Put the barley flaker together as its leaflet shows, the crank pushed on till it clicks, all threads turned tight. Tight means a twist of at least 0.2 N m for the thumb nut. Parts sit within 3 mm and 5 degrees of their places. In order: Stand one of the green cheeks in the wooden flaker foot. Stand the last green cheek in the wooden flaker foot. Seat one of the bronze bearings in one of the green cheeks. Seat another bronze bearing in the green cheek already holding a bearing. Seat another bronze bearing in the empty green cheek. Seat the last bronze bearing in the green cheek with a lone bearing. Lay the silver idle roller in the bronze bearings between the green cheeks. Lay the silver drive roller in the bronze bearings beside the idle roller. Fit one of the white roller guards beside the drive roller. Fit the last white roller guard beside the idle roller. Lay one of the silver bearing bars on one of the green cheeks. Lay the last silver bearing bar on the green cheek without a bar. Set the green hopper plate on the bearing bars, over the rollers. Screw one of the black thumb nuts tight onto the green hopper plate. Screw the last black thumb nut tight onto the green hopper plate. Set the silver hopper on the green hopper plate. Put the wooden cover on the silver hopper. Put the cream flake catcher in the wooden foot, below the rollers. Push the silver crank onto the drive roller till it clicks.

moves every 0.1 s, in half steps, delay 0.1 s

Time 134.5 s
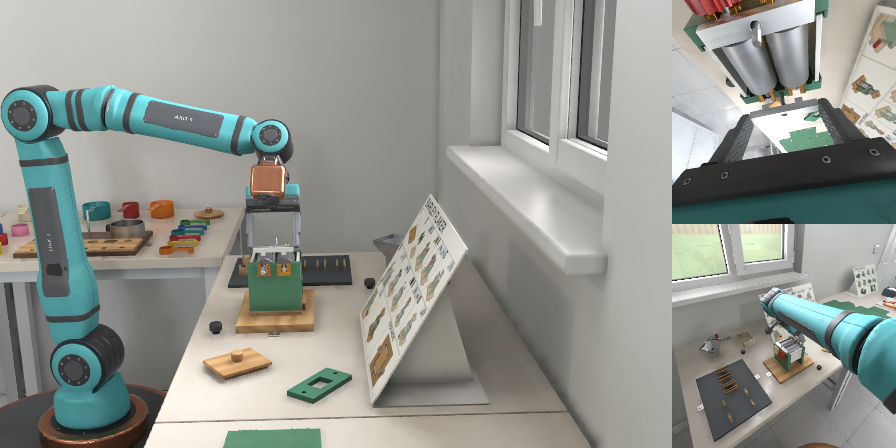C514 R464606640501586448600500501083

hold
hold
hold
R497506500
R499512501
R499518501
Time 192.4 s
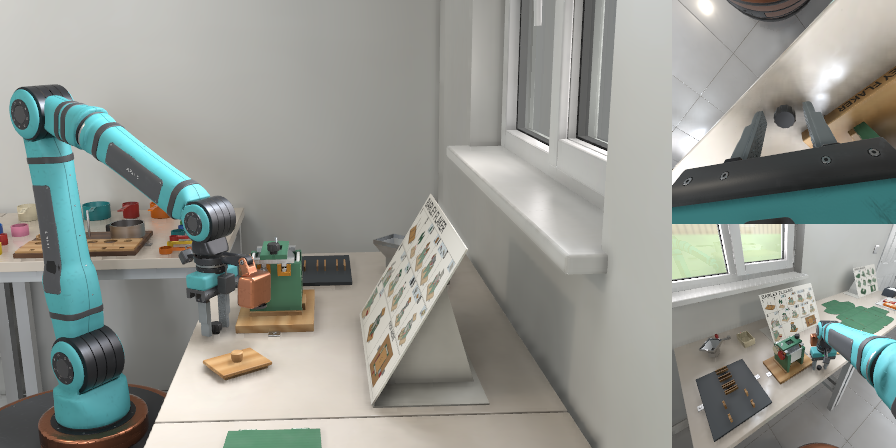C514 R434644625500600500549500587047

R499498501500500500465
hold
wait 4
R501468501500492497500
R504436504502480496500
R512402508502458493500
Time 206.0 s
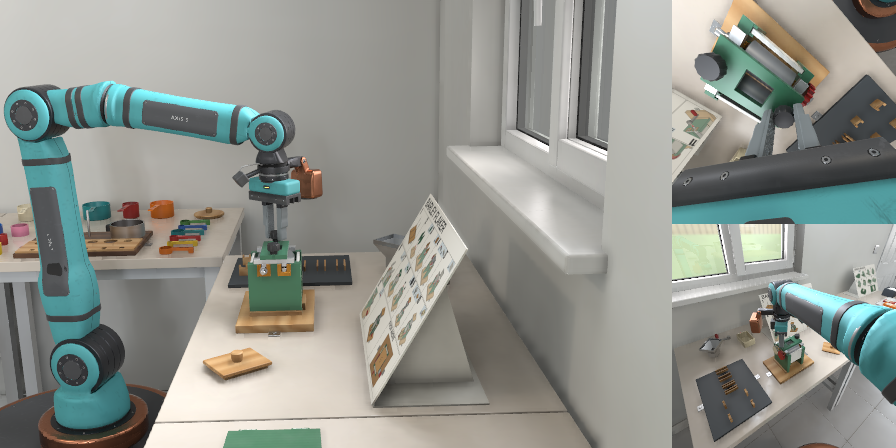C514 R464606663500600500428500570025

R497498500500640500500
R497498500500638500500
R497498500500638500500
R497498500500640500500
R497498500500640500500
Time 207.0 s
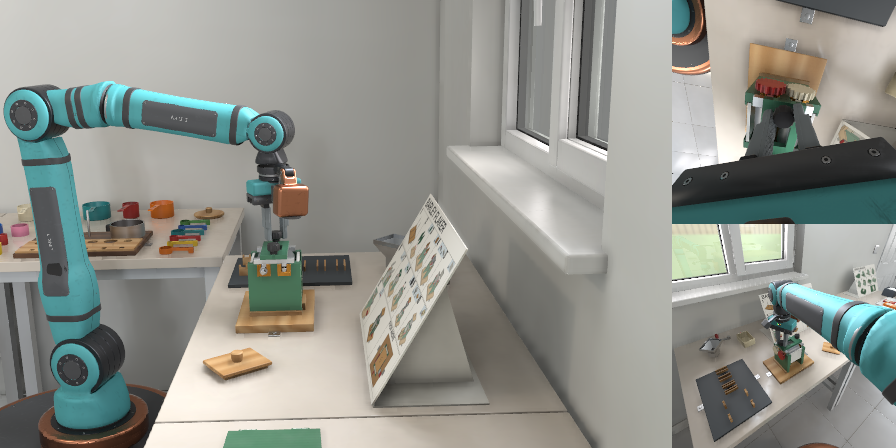C514 R464606662500600500595500532025

R499498501500638500500
R499498501500638500500
R499498501500640500500
R499498501500640500500
R499498501500640500500
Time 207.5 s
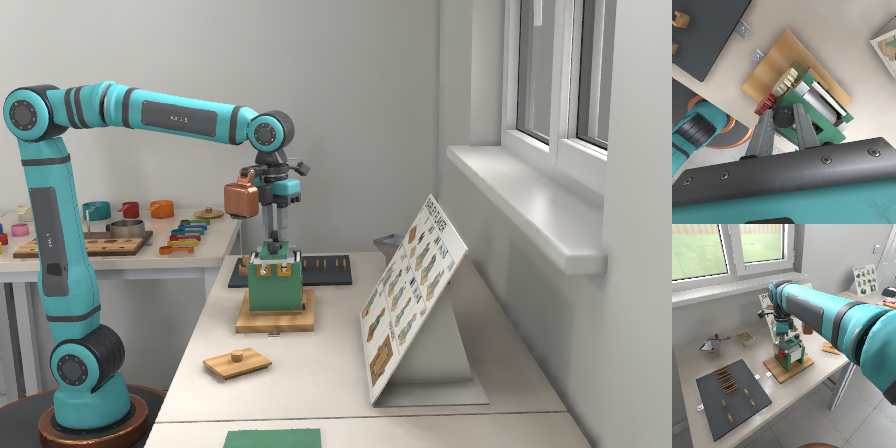C514 R463606662500600500577500436025

R499498501500640500500
R499498501500614500500
R499498501500572500500
hold
hold
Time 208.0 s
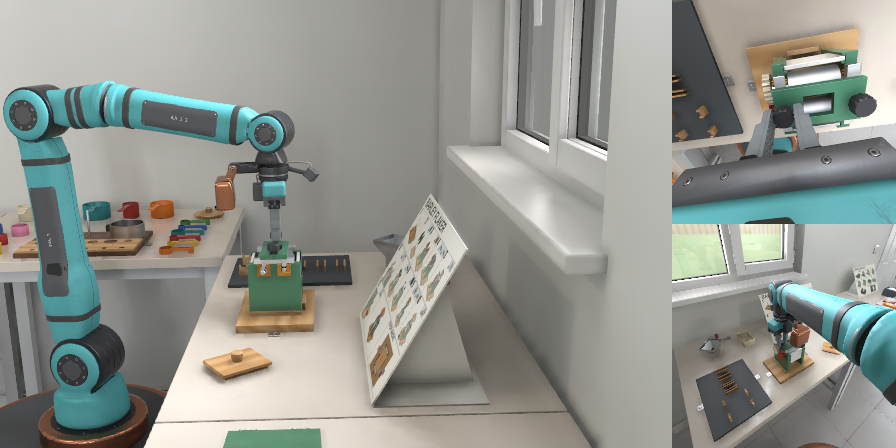C514 R463606663500600500506500400025

hold
hold
R499498501500500500510
hold
hold
hold
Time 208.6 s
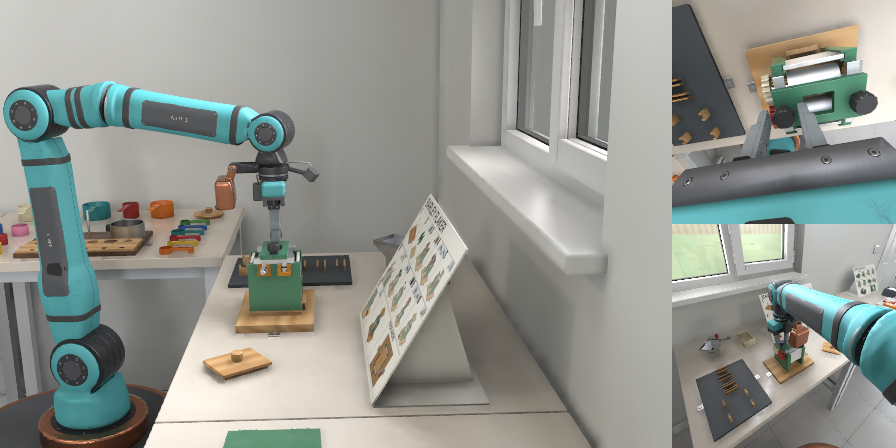C514 R464606663500600500505500400035

R497498500500476500500
R497498500500432500500
R499498501500392500500
R499498501500368500500
R500498500500362500500
R499498499500362500500
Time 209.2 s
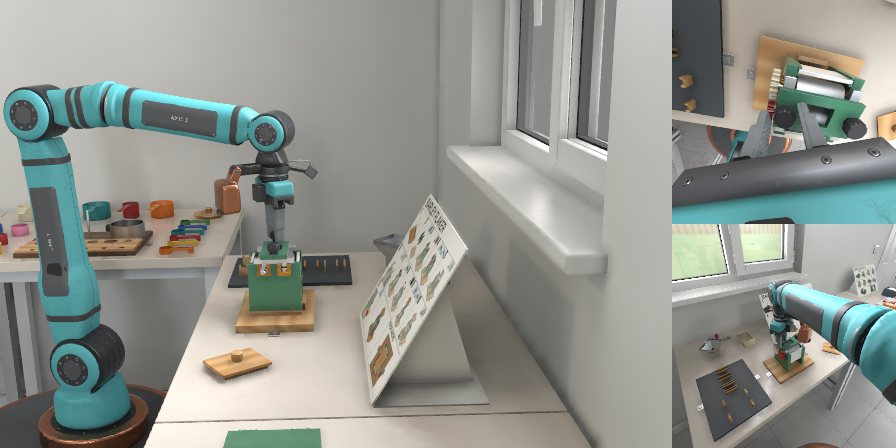C514 R464606663500600500552500415035

R497498500499362499500
R497498500499362499500
R499498501499360499500
R499498501500360500500
R499498501500362500500
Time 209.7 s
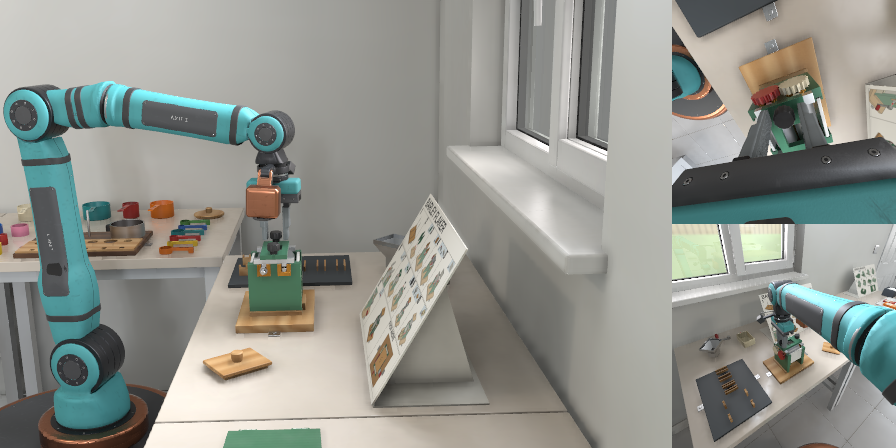C514 R464606663500600500600500499035

R497498500500362500500
R497498500500362500500
R497498500500362500500
R499498501501362499500
R499498501501362499500
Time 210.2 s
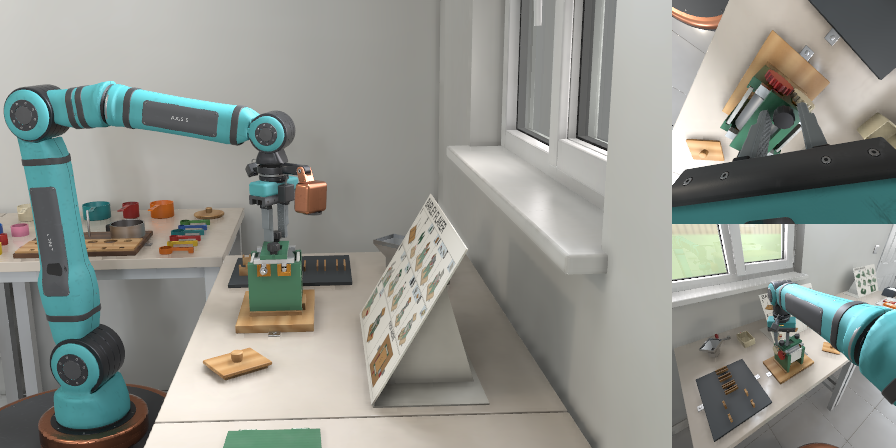C514 R464607663499600500553501585035

R497498500501362499500
R497498500500362500500
R497498500500362500500
R500498500500360500500
R500498500500360500500
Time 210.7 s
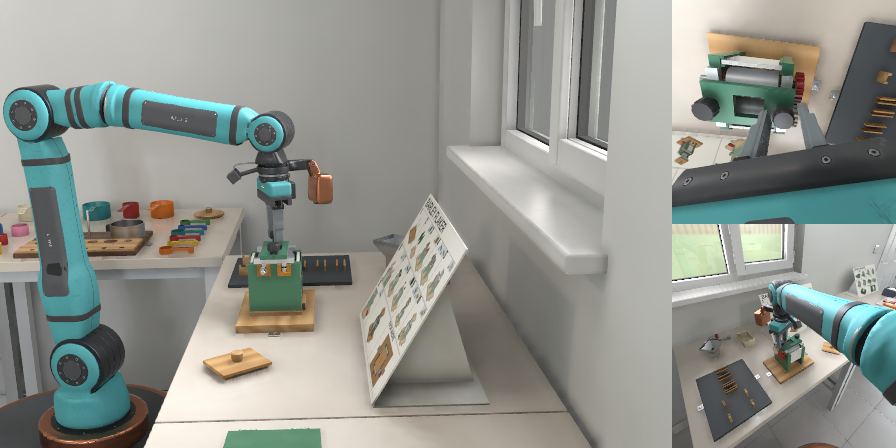C514 R463607663500600500456500590035

R500498500500362500500
R497498500500362500500
R497498500500362500500
R497498500500362500500
R499498501500362500500
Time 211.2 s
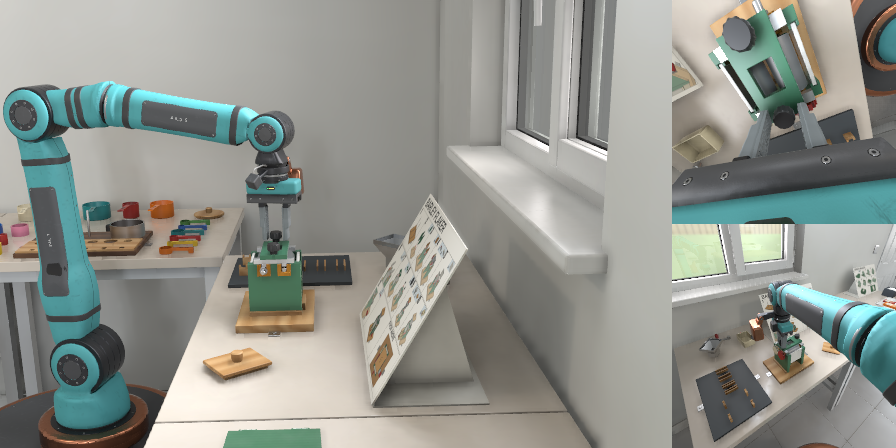C514 R464607663500600500400500510035

R499498501499362501500
R499496501499360501500
R497496500499386501500
R497498500501428501500
hold
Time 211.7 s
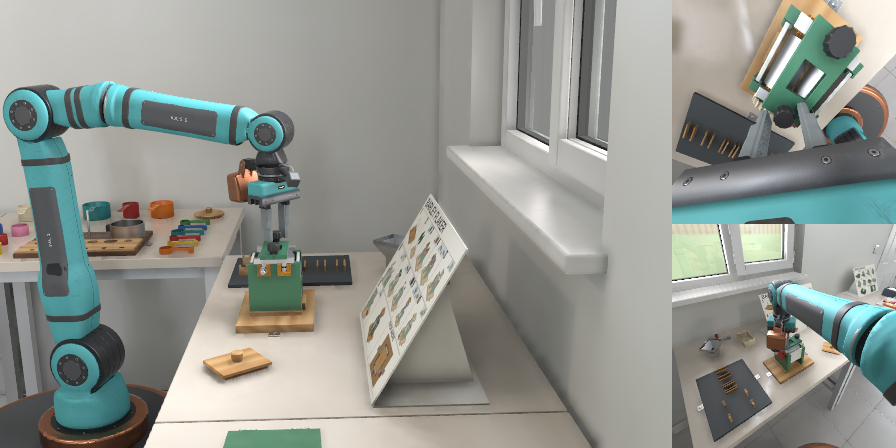C514 R464606663500600500438500422035

hold
hold
hold
R500498500499500499465
hold
hold
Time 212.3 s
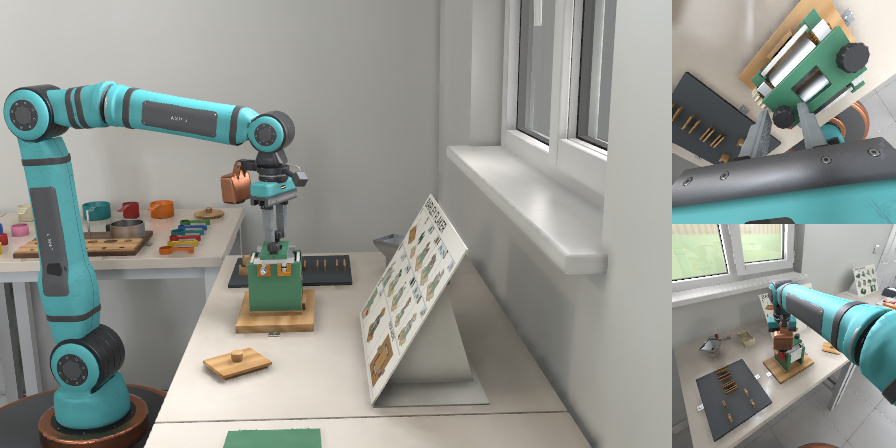C514 R463607663500600500448500414026

hold
R499498501500526500500
R499498501500568500500
R499498501500608500500
R499498501500630500500
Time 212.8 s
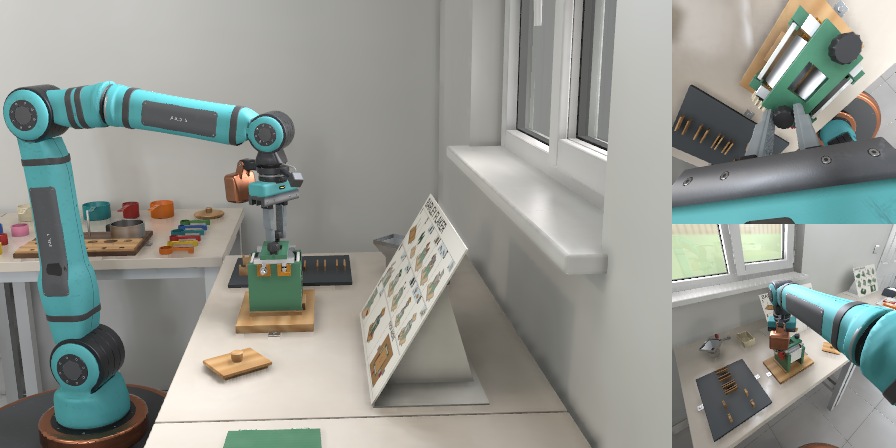C514 R464607663500600500431500427025

R499498501500638500500
R499498501500638500500
R499498501500638500500
R499498501500638500500
R499498501500640500500
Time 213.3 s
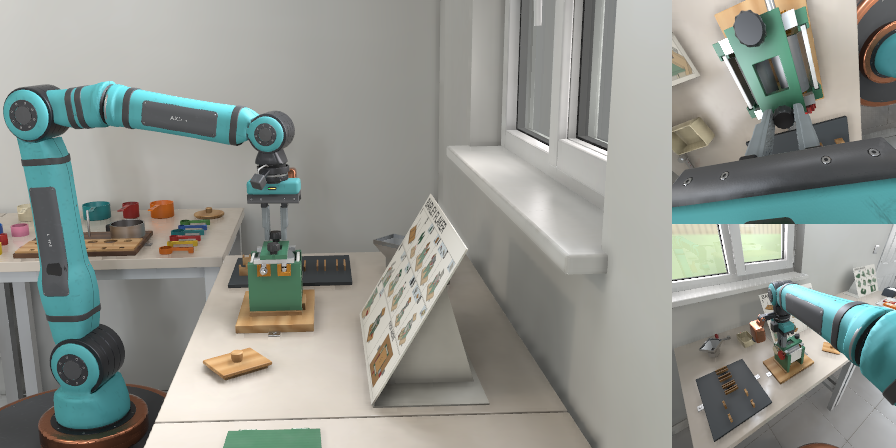C514 R464607663500600500402500518025

R499498501500640500500
R499498501500638500500
R499498501500638500500
R499498501500638500500
R499498501501638499500
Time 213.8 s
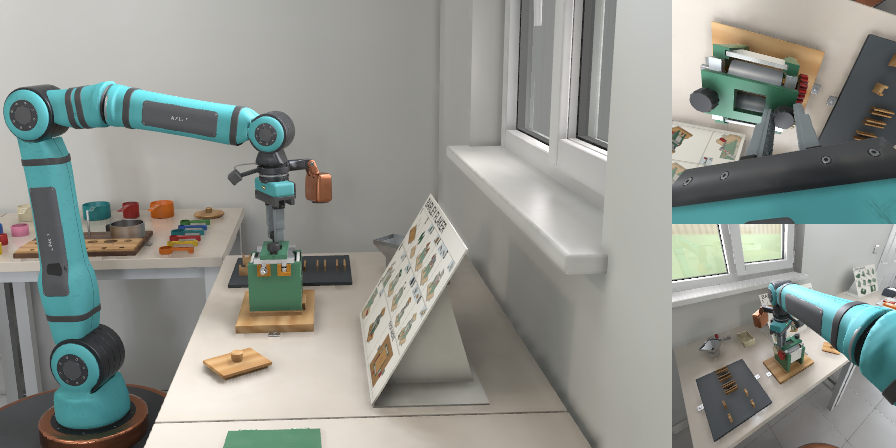C514 R464607663500600500464500593025

R499498501501638499500
R499498501501638499500
R499498501500640500500
R499498501500640500500
R499498501500640500500
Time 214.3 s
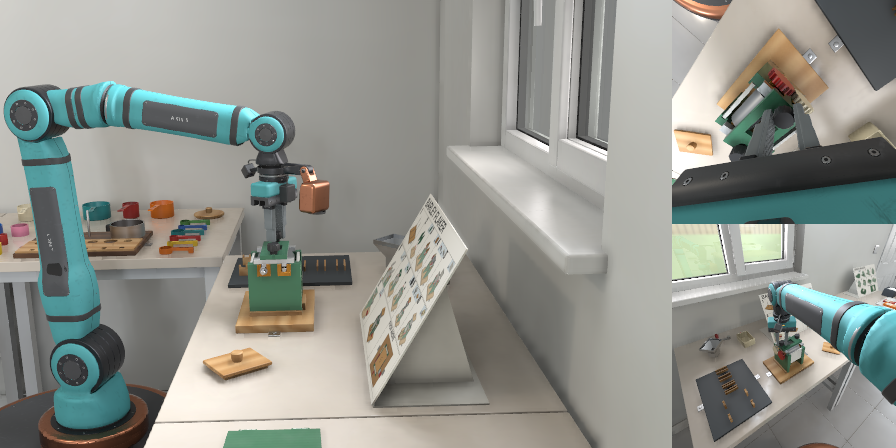C514 R464607663500600500560500580025

R499498501500638500500
R499498501500638500500
R499498501499638499500
R499498501499638499500
R499498501499638499500
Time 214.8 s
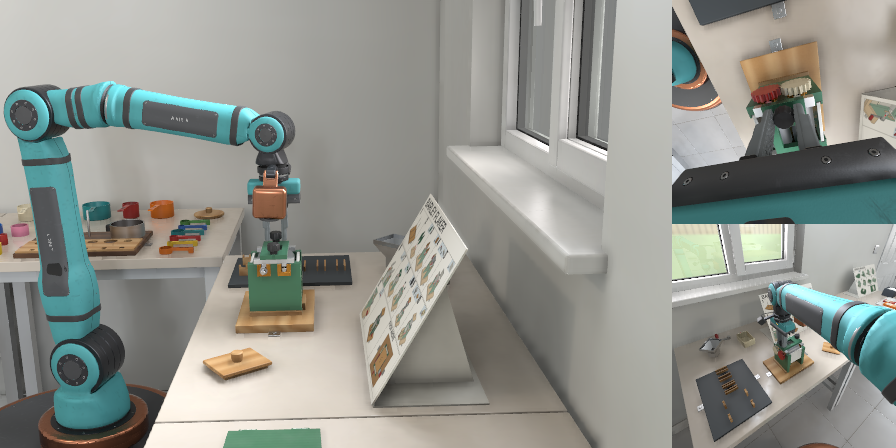C514 R464607663500600500600500491025

R499498501500638500500
R499498501500640500500
R499498501500640500500
R499498501500640500500
R499498501500614500500
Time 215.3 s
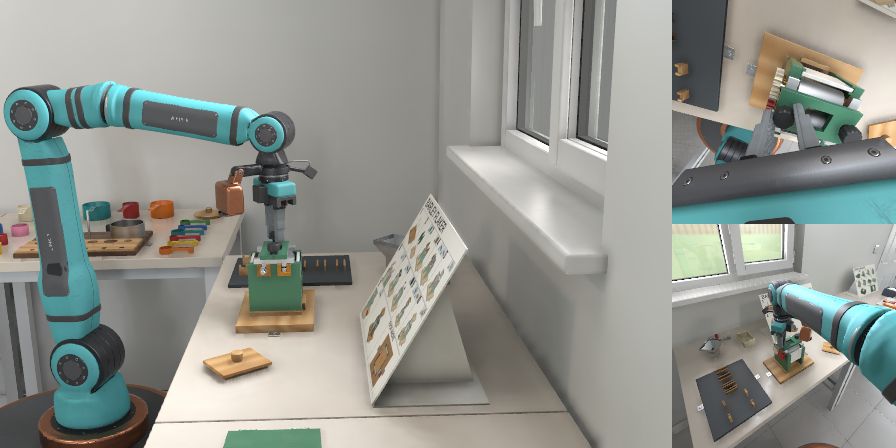C514 R463607663499600500544500410025

R499498501500570500500
hold
hold
hold
hold
R499498501499500499510
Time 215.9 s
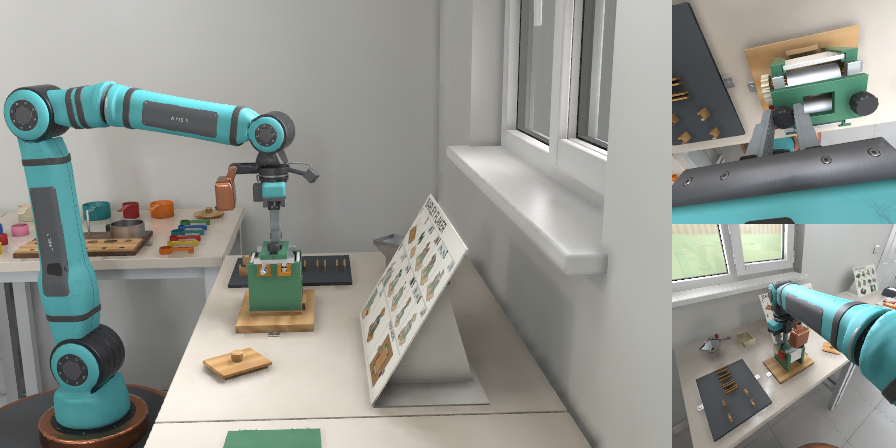C514 R463607663499600500505500400025

hold
hold
R497498500500500500500
R497498500500476500500
R497498500500434500500
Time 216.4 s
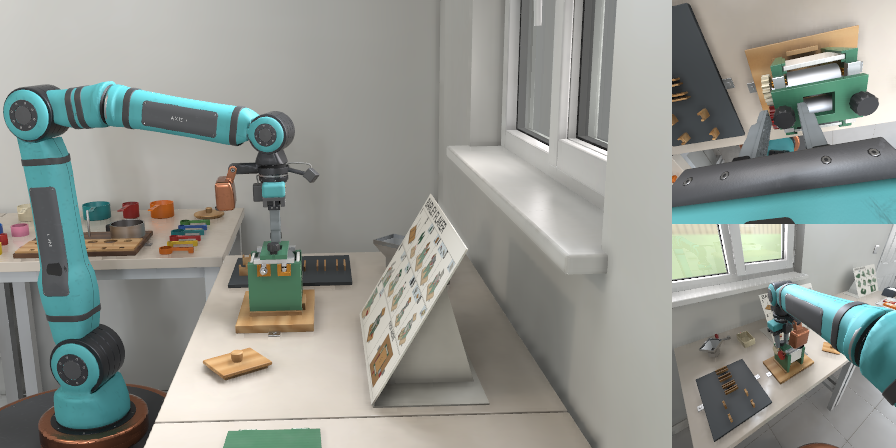C514 R464607663500600500505500400035

R499498501500392500500
R499498501500370500500
R500498500500362500500
R497498500500362500500
R497498500500360500500
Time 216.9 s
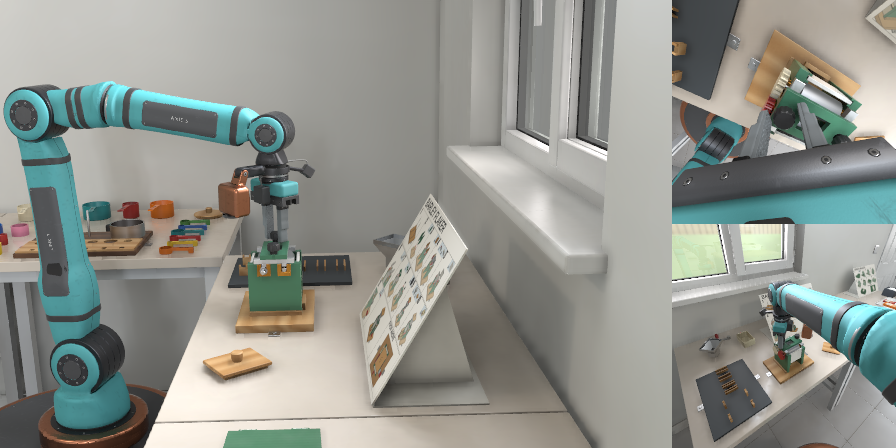C514 R464607663500600500575500434035

R497498500500362500500
R499498501499362499500
R499498501499362499500
R499498501499362499500
R497498500500360500500
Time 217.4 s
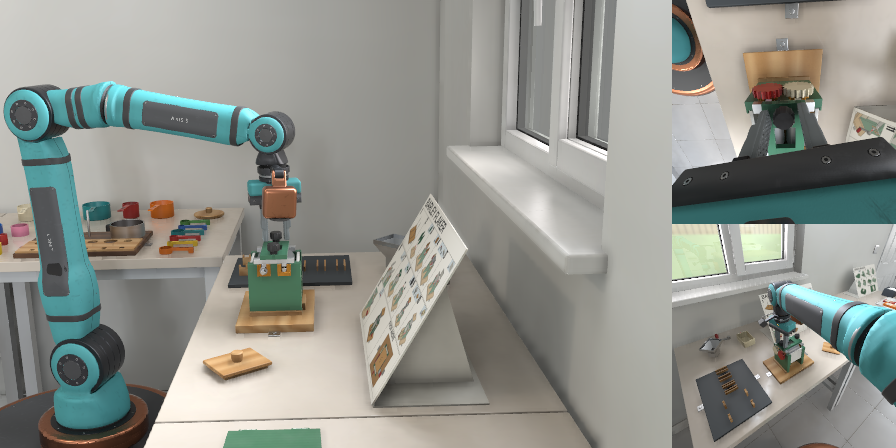C514 R464607663500600500596500529035

R499498499500362500500
R497498500500362500500
R499496501500362500500
R499496501500360500500
R497498500500360500500
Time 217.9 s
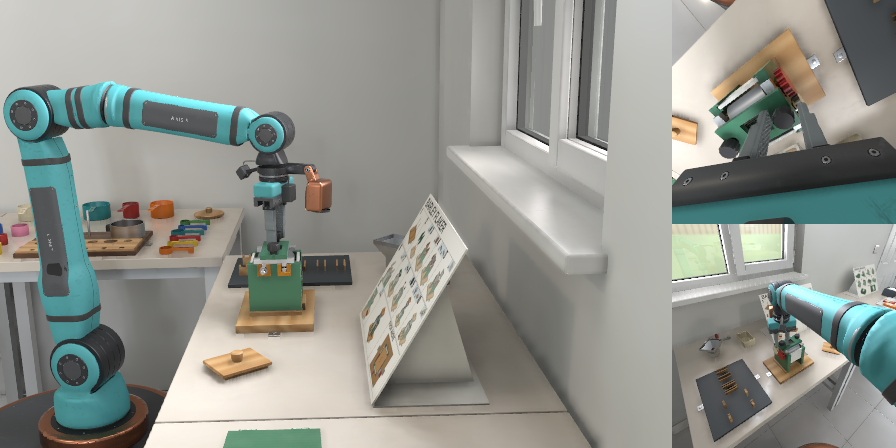C514 R464607663500600499525501597035

R499498499501362499500
R497498500501362499500
R499498501500362500500
R499498501500362500500
R499498501500362500500
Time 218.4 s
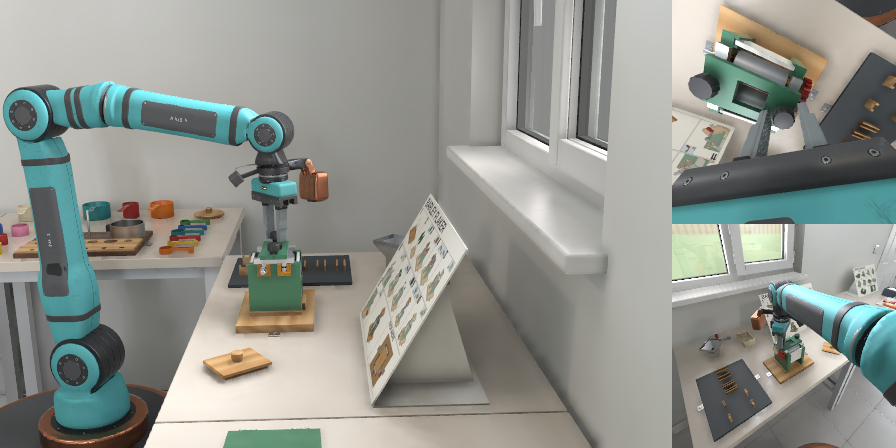C514 R464607663500600500431501572035

R499498499501362501500
R497498500500362500500
R497498500499362501500
R499498501500362500500
R499498501499360501500
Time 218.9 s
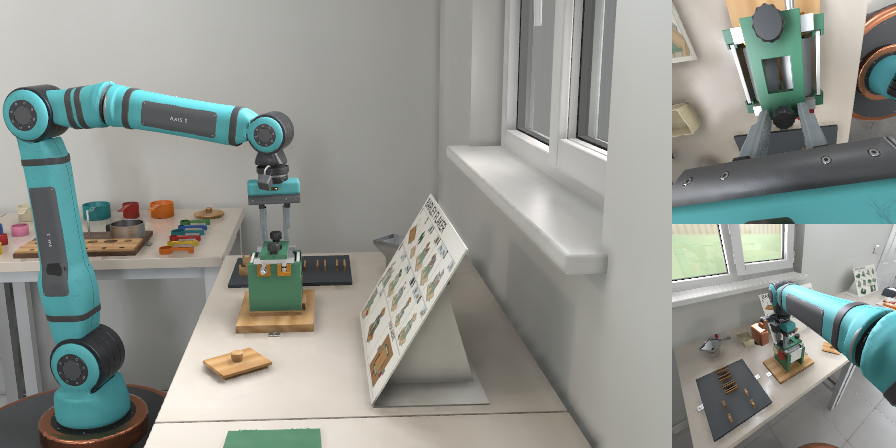C514 R463607663500600500402500480035

R500498500500360500500
R497498500499386501500
R497498500500430500500
hold
R499498501500492500500
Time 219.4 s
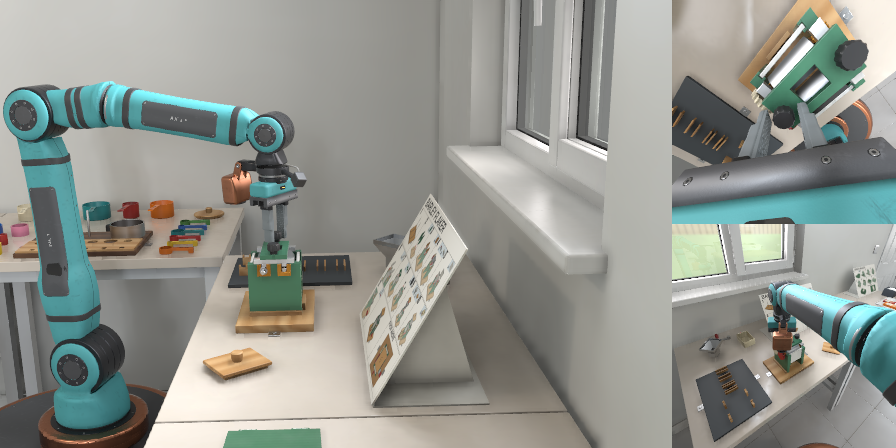C514 R463607663500600500447500415035

hold
hold
R499498499500502500465
R499496499
hold
